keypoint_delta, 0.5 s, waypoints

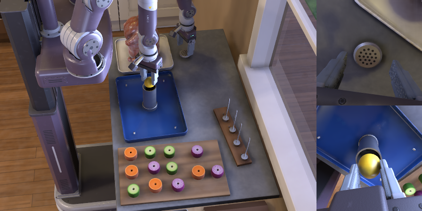R -35 1223 1191, 1 100 0, 87 -1 -50, 38. L 128 1347 1519, 0 100 0, -52 0 85, 76. Base. Camera 2195, 0 76 65, 100 0 0

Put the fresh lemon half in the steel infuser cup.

R501499503502500501495501505 L500500499501499499501500499 B500500500
